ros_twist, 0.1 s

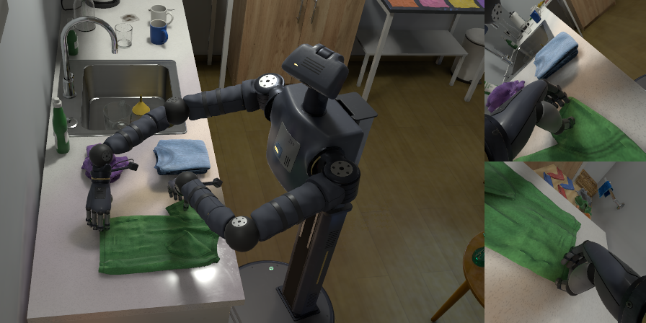R 668 -125 16, 0 0 -100, 33 94 0, 31, tips 15 24 125, 21 70 125, 4 69 125, -12 71 122, -28 73 109. L 397 -127 16, 0 0 -100, 21 98 0, 31, tips 15 -23 124, 21 -69 125, 4 -69 125, -12 -71 122, -28 -72 109. Base. Camera 917 1126 1434, -37 -65 -66, -91 41 11

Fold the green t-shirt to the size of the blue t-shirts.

right_twist: {linear: {x: -0.001, y: 0.004, z: -0.010}, angular: {x: 0.00, y: 0.00, z: 0.00}}
right_gripper: {position: 0.031}
right_thumb: {thumb_x: -0.001, thumb_y: 0.010, thumb_z: 0.000}
right_index: {index_x: 0.000, index_y: -0.014, index_z: 0.004}
right_middle: {middle_x: 0.000, middle_y: -0.003, middle_z: 0.009}
right_ring: {ring_x: 0.000, ring_y: -0.019, ring_z: -0.001}
right_little: {little_x: 0.000, little_y: -0.009, little_z: 0.000}
left_twist: {linear: {x: 0.000, y: 0.000, z: 0.000}, angular: {x: 0.00, y: 0.00, z: 0.00}}
left_gripper: {position: 0.031}
left_thumb: {thumb_x: 0.000, thumb_y: 0.000, thumb_z: 0.000}
left_index: {index_x: 0.000, index_y: 0.000, index_z: 0.000}
left_middle: {middle_x: 0.000, middle_y: 0.000, middle_z: 0.000}
left_ring: {ring_x: 0.000, ring_y: 0.015, ring_z: 0.000}
left_little: {little_x: 0.005, little_y: 0.011, little_z: 0.000}
cmd_vel: {linear: {x: 0.000, y: 0.000}, angular: {z: 0.00}}
